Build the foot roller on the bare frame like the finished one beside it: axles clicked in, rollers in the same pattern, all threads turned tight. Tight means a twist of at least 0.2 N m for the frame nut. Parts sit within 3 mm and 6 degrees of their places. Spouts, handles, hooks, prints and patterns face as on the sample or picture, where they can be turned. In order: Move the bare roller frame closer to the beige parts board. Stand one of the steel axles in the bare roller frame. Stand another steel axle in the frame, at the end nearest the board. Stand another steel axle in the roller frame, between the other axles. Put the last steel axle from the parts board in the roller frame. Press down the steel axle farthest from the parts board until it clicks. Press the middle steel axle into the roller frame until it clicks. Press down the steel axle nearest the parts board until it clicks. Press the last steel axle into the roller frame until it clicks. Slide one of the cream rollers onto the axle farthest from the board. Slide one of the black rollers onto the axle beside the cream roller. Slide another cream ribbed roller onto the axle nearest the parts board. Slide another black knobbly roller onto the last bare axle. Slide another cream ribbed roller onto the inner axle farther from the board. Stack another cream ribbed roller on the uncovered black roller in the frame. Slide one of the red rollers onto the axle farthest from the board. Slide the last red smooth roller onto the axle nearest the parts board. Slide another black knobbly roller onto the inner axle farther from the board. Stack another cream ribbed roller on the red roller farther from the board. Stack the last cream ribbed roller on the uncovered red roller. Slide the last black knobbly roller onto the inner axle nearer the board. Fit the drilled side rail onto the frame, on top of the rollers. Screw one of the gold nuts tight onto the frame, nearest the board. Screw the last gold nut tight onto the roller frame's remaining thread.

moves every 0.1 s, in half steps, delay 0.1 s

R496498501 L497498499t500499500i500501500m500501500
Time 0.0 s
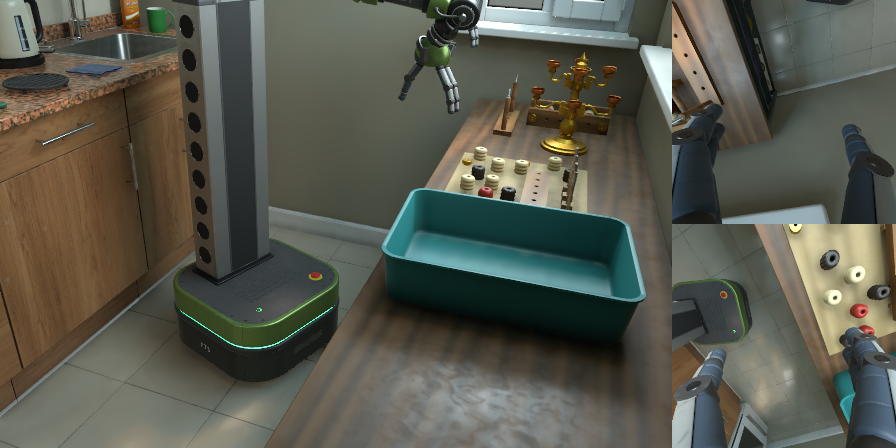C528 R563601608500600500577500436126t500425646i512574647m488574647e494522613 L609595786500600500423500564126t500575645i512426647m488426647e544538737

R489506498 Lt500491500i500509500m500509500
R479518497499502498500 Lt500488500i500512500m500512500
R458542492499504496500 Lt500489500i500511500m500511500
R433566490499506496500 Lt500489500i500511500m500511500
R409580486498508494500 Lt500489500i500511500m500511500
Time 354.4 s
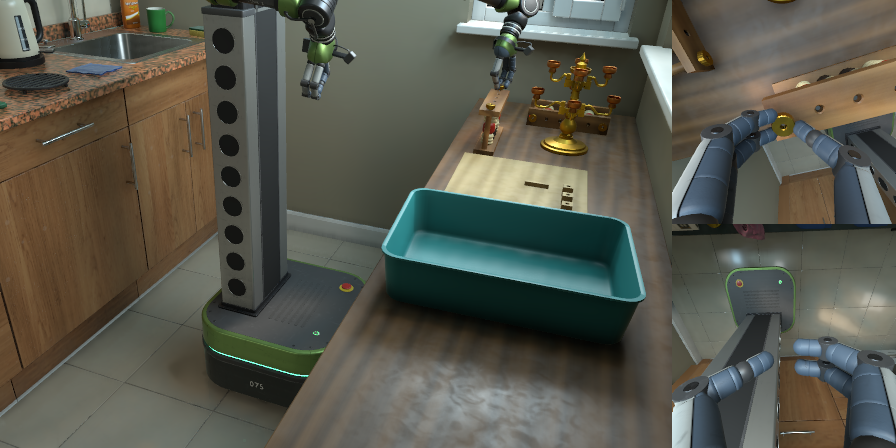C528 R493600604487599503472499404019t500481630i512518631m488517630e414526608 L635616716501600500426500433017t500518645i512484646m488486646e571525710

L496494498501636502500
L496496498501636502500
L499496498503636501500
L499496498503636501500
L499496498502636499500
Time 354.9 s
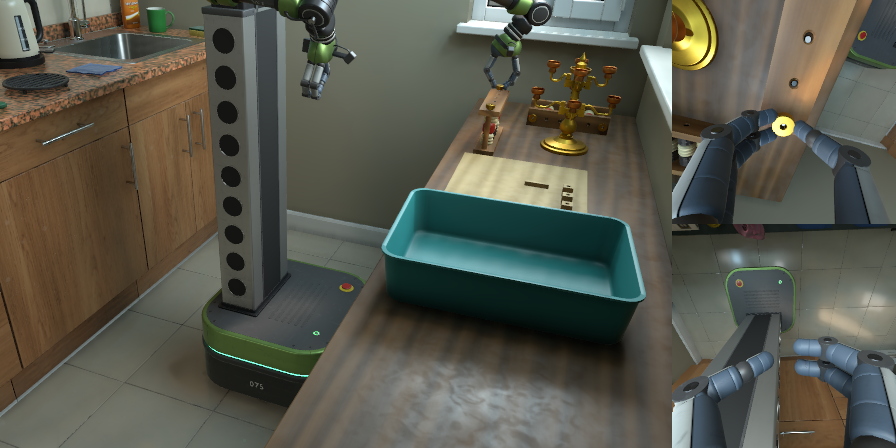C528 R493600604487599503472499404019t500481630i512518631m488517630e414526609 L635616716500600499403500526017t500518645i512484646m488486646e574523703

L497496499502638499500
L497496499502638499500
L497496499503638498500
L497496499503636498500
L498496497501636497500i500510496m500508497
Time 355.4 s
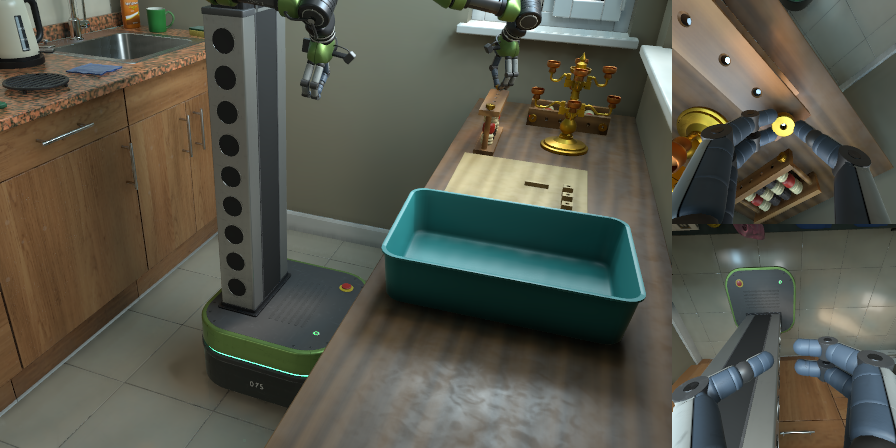C528 R493600604487599503472499404019t500481630i512518631m488517630e414526608 L635616716499600499470501595017t500518645i512484646m488486646e558535697

L499496498501636497500
L499496498501638497500
L499496498501636497500
L499494498499630496500
L499494498499622496500
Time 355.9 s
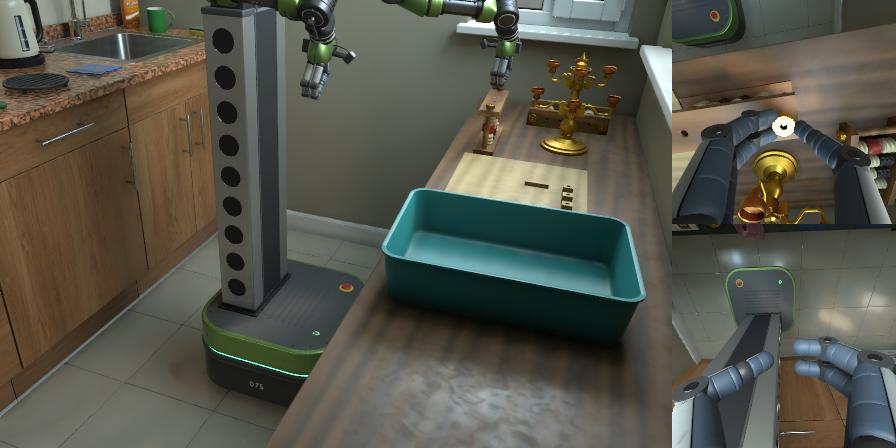C528 R493600604487599503472499404019t500481630i512518631m488517630e414526608 L635616716498600500564502577017t500519645i512484646m488486646e540543697

L500494500501592494500
L500494500501554494500
L500494500499522496500
hold
hold
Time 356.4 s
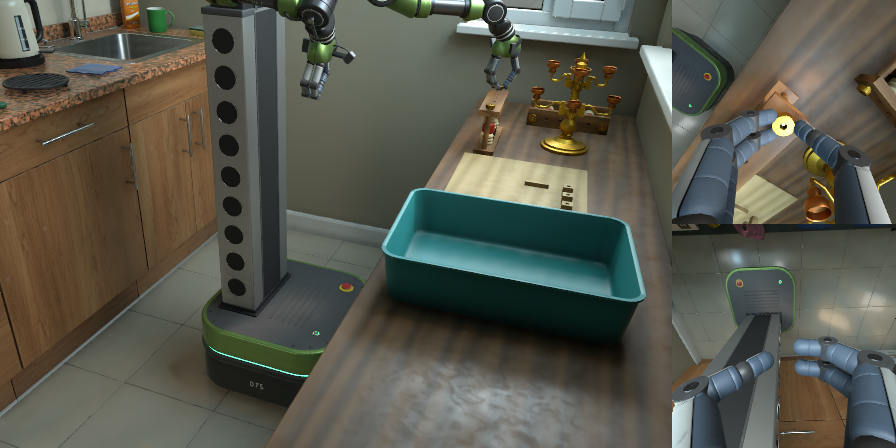C528 R493600604487599503472499404019t500481630i512518631m488517630e414526608 L635616716500600501596500527017t500518645i512484646m488486646e534545699

hold
L500496500500494500500t500492497i500507497m500506498
L500496500500484500500t500497499i500503499m500502499
L498494501500452500500t500501500i500499500m500499500
L497494499500420500500t500502500i500498500m500498500
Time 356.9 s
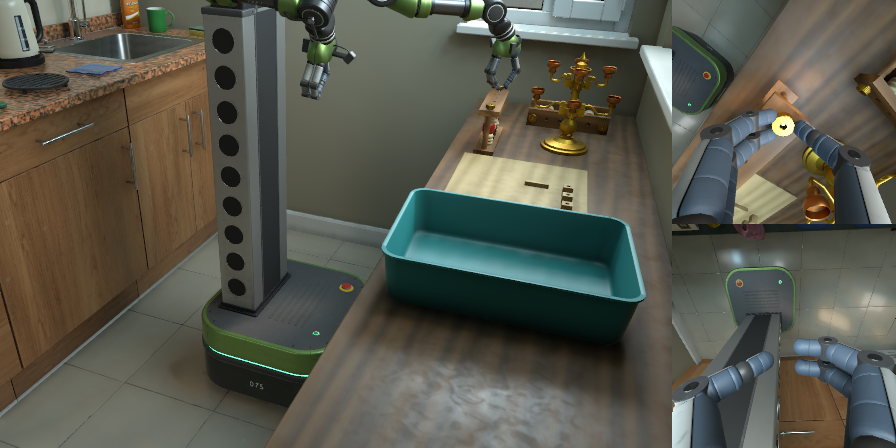C528 R493600604487599503472499404019t500481630i512518631m488517630e414526608 L635616716500600500595500530017t500518645i512484646m488485646e534545699

L497494499500390500500t500503500i500497500m500498500
L498496501500374500500t500504500i500496500m500496500
L500496500502366499500t500505500i500495500m500494500
L500496500502364499500i500496500m500494500
L500496500503364501500t500501500
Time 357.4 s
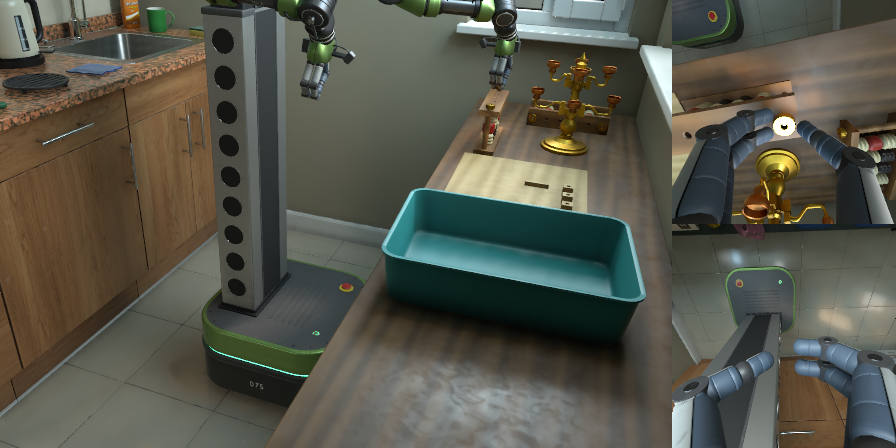C528 R493600604488599503472499404019t500481630i512518631m488517630e414526608 L635615716500600499550501587027t500524645i512479646m488480646e542543697

L498496501501364502500
L498498501501364502500i500499500
L498498501500364500500
L497498499500364500500
L496496501501364502500
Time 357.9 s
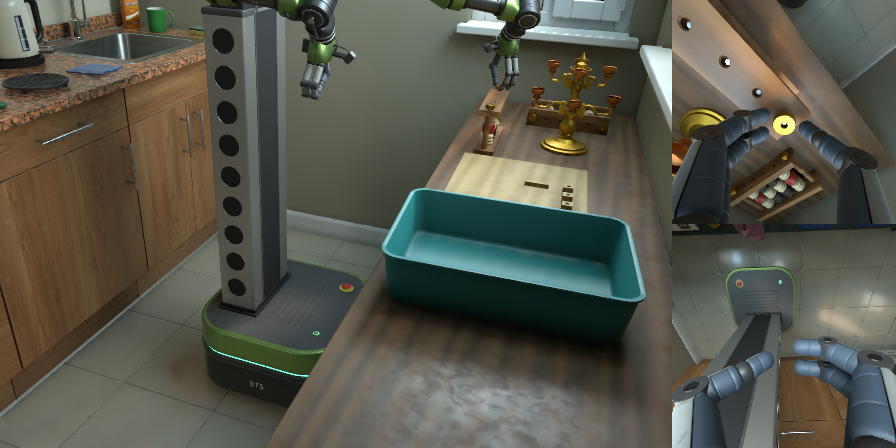C528 R493600604487599503472499404019t500481630i512518631m488517630e414526608 L635615716501600500454500589032t500525645i512476646m488476647e561534697

L496496501499364503500
L496496501499364503500
L496496501500364500500
L496496501500364500500
L496498501500364500500
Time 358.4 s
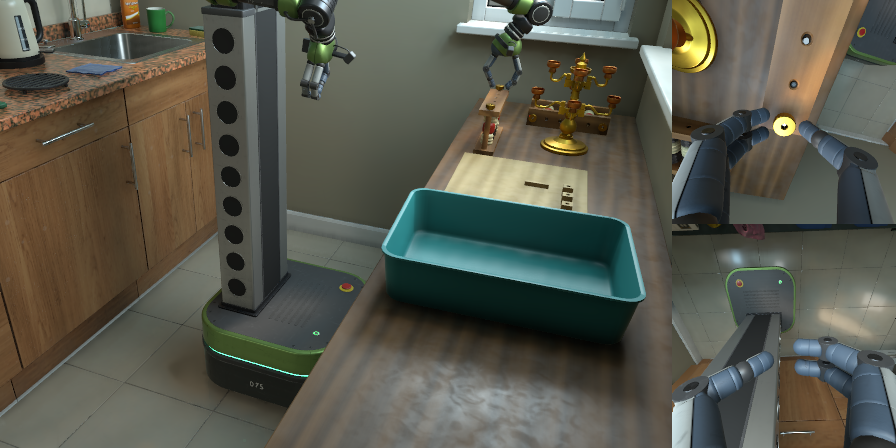C528 R493600604487599503472499404019t500481630i512518631m488517630e414526608 L635615716500600500400500508032t500525645i512476646m488476647e575522704

L497498499500364500500
L497498499500364500500
L496498498499364498500
L496498498499364498500
L496498498499364498500
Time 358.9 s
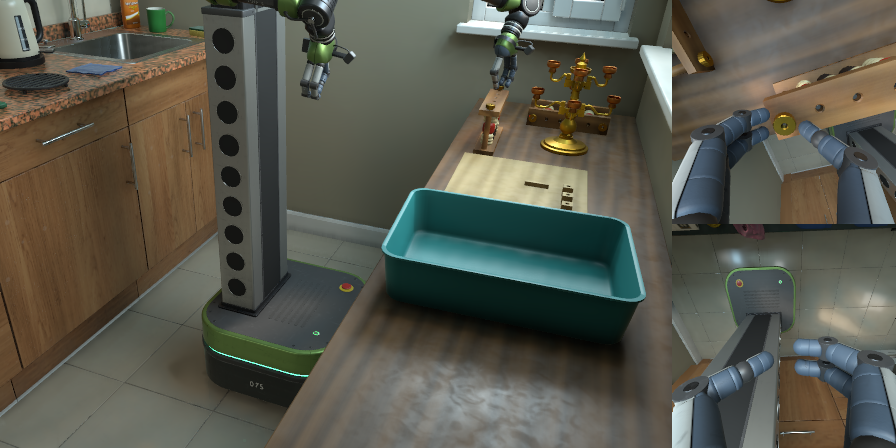C528 R493600604487599503472499404019t500481630i512518631m488517630e414526608 L635615716500600501439501420032t500525645i512476646m488476647e568527710

L498496497499366498500
L496498498499366498500
L498498497499364498500
L496498498499364498500
L499498498499364498500
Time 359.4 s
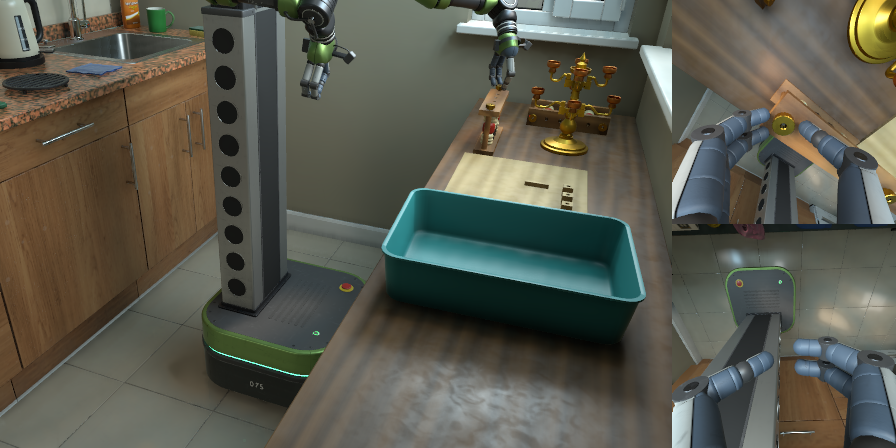C528 R493600604487599503472499404019t500481630i512518631m488517630e414526608 L635615716499600501534501406032t500525645i512476646m488476647e549539707

L497500499501364497500
L499502498502370499500
L499502498502378499500
L503500498501398497500
L502498499501434497500
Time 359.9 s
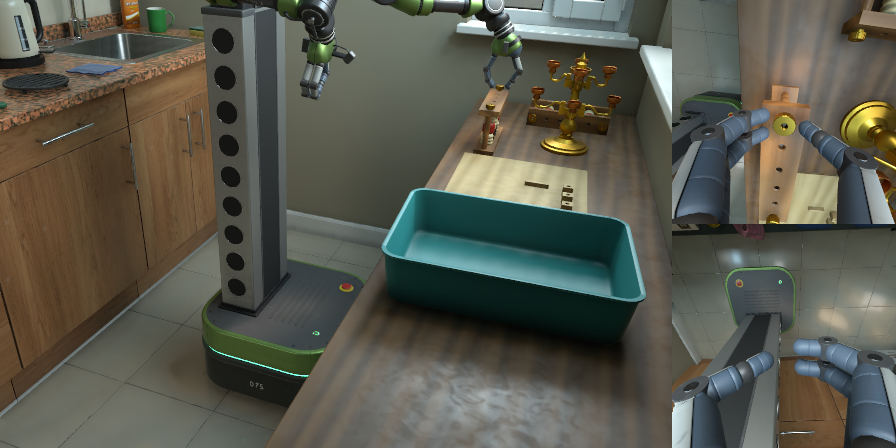C528 R493600604487599503472499404019t500481630i512518631m488517630e414526608 L635615716499600500597501476032t500525645i512476646m488476647e536545701

hold
hold
hold
hold
hold
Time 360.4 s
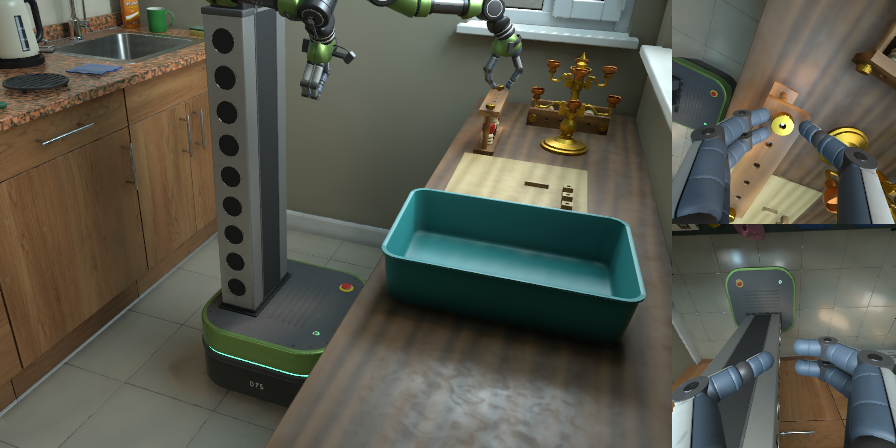C528 R493600604487599503472499404019t500481630i512518631m488517630e414526608 L635615716500600500600500504032t500525645i512476646m488476647e534545700

L499500498
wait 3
L498500501t500496500i500504500m500504500
L499502503t500495500m500505500
Li500505500
Lt500495500i500505500m500505500
Lt500495500i500505500m500505500
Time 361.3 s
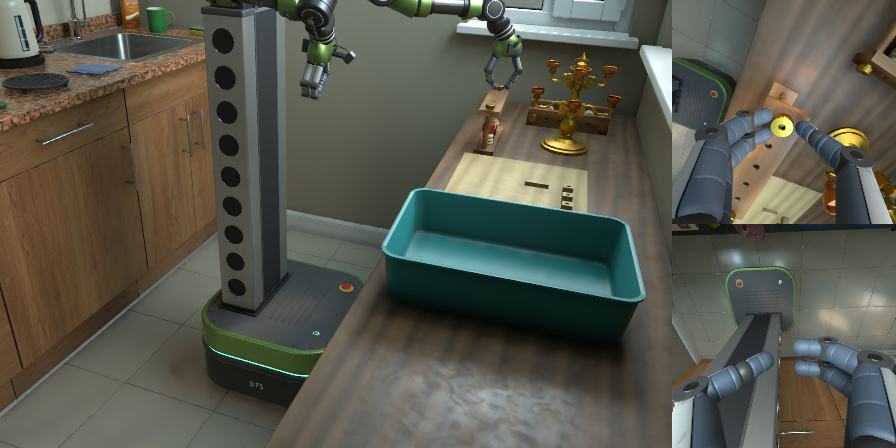C528 R493600604487599503472499404019t500481630i512518631m488517630e414526608 L636616716500600500600500504024t500521645i512480646m488480647e534545700

Li500505500m500501500
Lt500498499i500502499m500502499
L500498500500506500500t500493497i500505498m500506498
L499500498500536500500t500491496i500507497m500509497
L499498498500572500500
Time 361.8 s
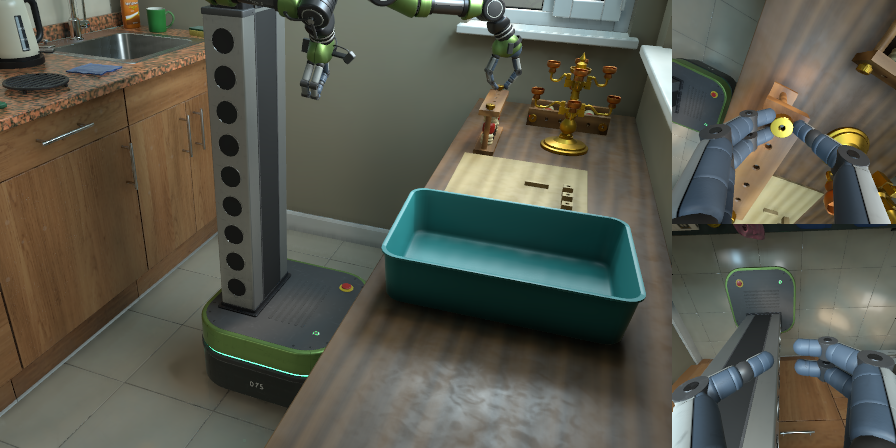C528 R493600604487599503472499404019t500481630i512518631m488517630e414526608 L636616716500600500600500502018t500517645i512483646m488482647e534545700

L498498497500604500500i500507498
L498498497499624498500t500491497
L498498497499634498500m500507498
L498498497497638499500
L498498497497638499500
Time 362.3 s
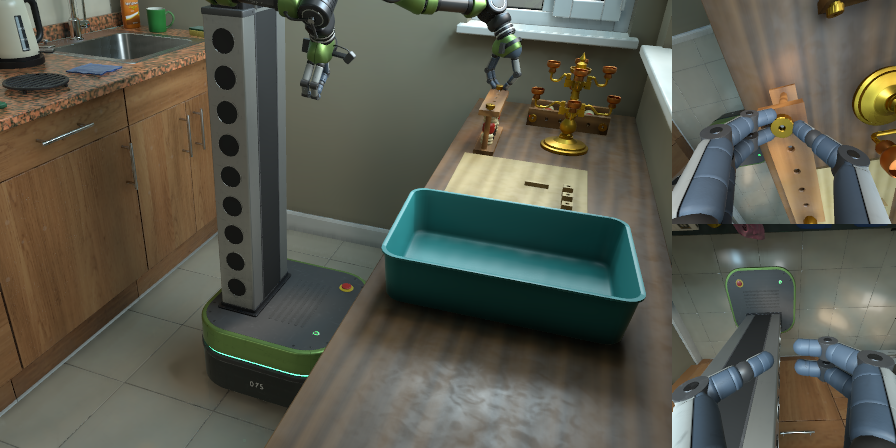C528 R493600604487599503472499404019t500481630i512518631m488517630e414526608 L635616716500600501571501430017t500517645i512483646m488483646e540543704

L498498497497638499500
L498498497498636501500
L496498498500636500500
L496498498500636500500t500490496i500507497m500509497
L496498498498638501500t500489496i500508497m500510497
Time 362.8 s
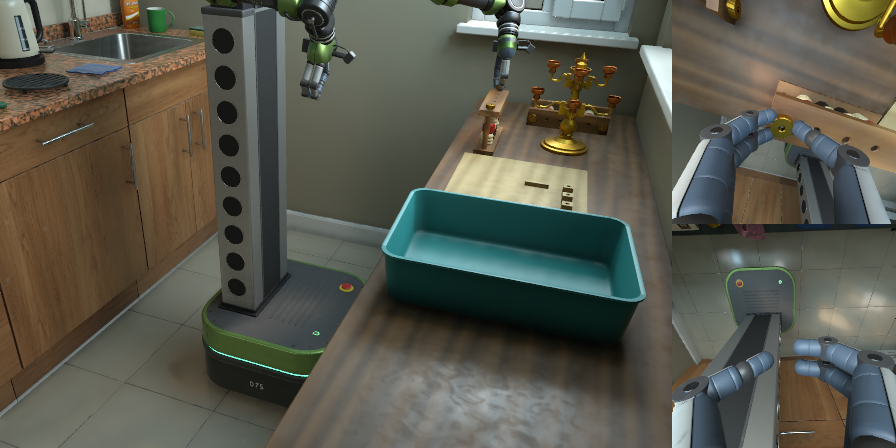C528 R493600604488599503472499404019t500481630i512518631m488517630e414526608 L635616716500600500479500402017t500517645i512484646m488483646e558534710

L496498501499638503500t500487495i500509497m500511496
L496496501501638502500
L496496501501638502500
L496496501500638500500
L497498502500638500500
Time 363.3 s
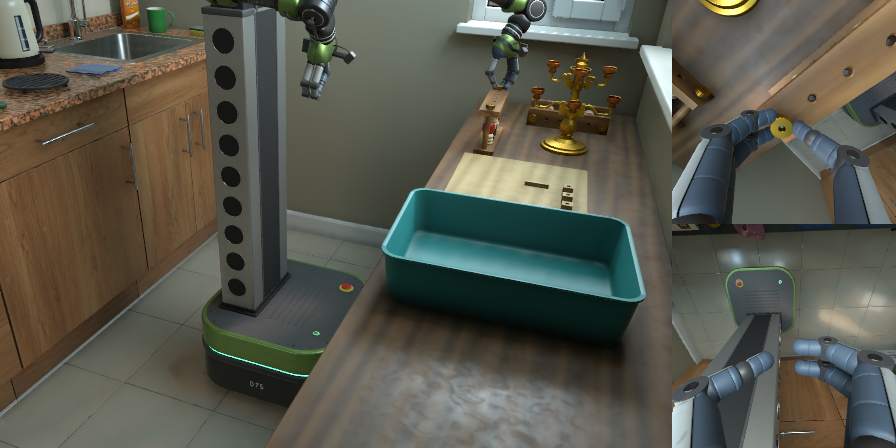C528 R493600604487599503472499404019t500481630i512518631m488517630e414526608 L635616716500600500406500466016t500517645i512484646m488483646e574522708

L497498502502638499500
L498498501503638501500
L498498501504638499500
L499498503502638499500
L499498503502638499500
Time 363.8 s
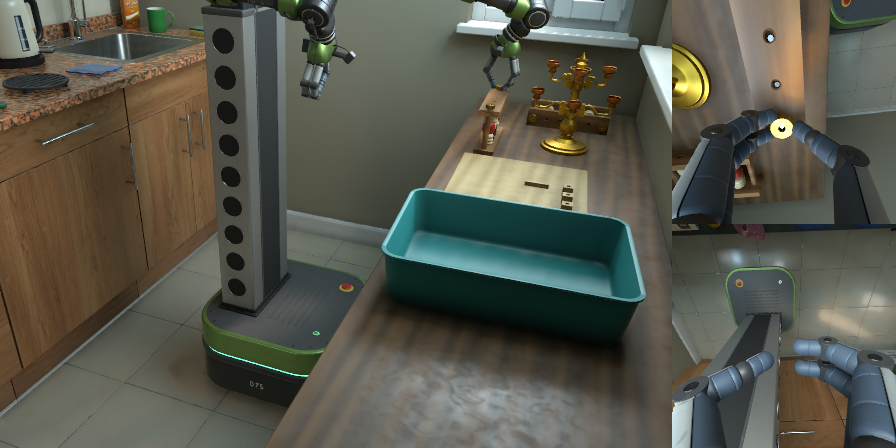C528 R493600604487599503472499404019t500481630i512518631m488517630e414526608 L635616716499600499421500561016t500517645i512484646m488483646e571526701

L501498502502638499500
L501498502503638498500
L500498500502640496500
L500496500502640496500
L502498499501640497500
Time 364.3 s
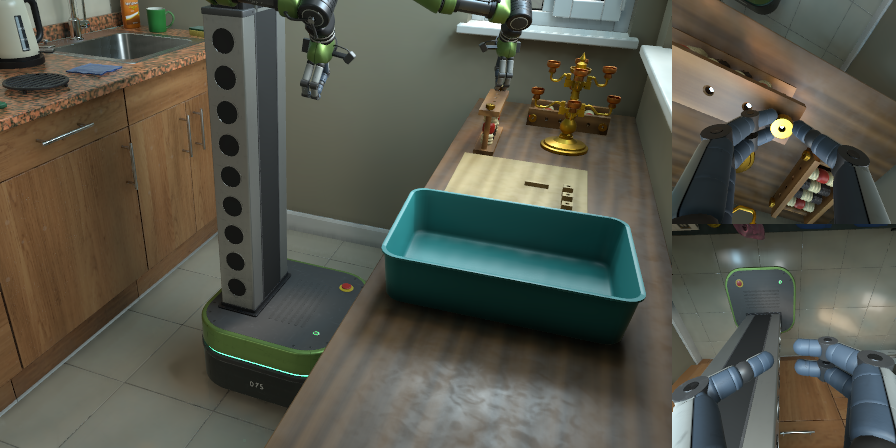C528 R493600604487599503472499404019t500481630i512518631m488517630e414526608 L635616717499600499509501600016t500517645i512484646m488483646e552538697

L502498499501638497500
L502498499499634496500
L502496499499626496500
L502496499500608493500
L502496499501572494500
